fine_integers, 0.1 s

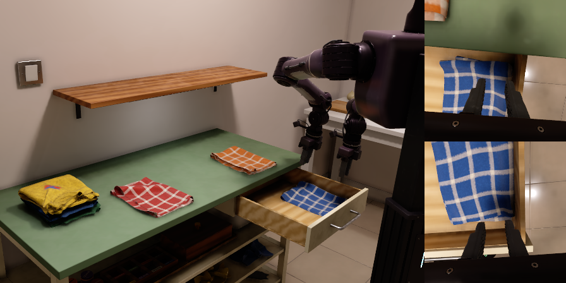R 370 -27 810, 4 6 -100, 57 -82 -2, 28. L 522 82 810, 14 12 -98, 57 -82 -2, 28. Base. Camera -1096 868 1492, 92 -21 -33, -21 -98 4
37037,-2654,81022,-29555,-9299,-882,2761,52172,8158,80959,-29154,-9182,-2697,2760,0,0,0

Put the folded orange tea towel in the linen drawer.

37047,-2418,81768,-29518,-9283,-843,2761,52162,8520,81680,-29103,-9156,-2650,2760,3,-3,-3
